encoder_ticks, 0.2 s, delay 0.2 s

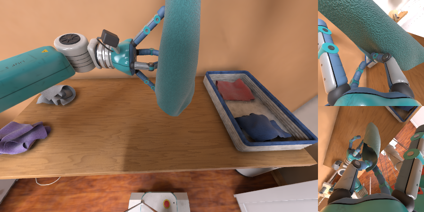R joints 109 35 -82 96 112 -84 -91, 399 -30 393, 1 1 -100, -99 13 -1, 0, tips 0 -5 121, 98 0 106, 0 9 122, -97 0 107. L joints 29 22 -36 84 -65 51 -170, 438 -14 213, 0 -100 -8, -100 0 1, 20, tips 0 8 123, 98 0 107, 0 -25 123, -99 0 106. Torso joints 631. Base. Head 0 48. Camera 155 0 353, 67 0 -74, 0 -100 0
3287,2451,1118,3145,3320,1090,1013,0,0,-5,121,98,0,106,0,9,122,-97,0,107,2378,2301,1634,3009,1311,2632,111,20,0,8,123,98,0,107,0,-25,123,-99,0,106,631,0,0,2048,2048,2594

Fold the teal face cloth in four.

3287,2451,1118,3145,3320,1090,1013,0,0,2,117,99,0,106,0,-2,116,-98,0,106,2381,2292,1632,3001,1310,2630,108,20,0,8,124,99,0,106,0,-25,123,-99,0,106,631,0,0,2048,2049,2594
